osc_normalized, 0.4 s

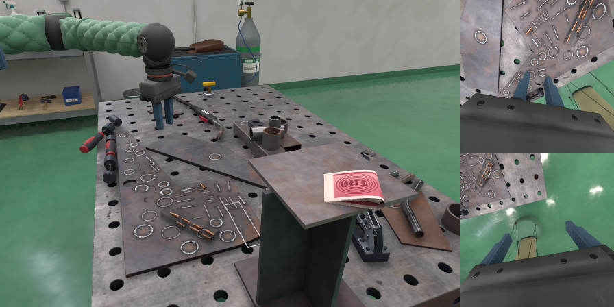R 555 -323 496, 0 0 -100, 0 -100 0, 110. L 773 152 229, -1 0 -100, -75 -66 0, 30. Camera 675 -659 564, 29 83 -48, 94 -33 0

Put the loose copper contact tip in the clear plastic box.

[0.001, 0.001, 0.000, 0.000, 0.000, 0.000, -1.00, 0.333, -0.090, -0.476, -0.004, 0.011, -0.435, 0.46]
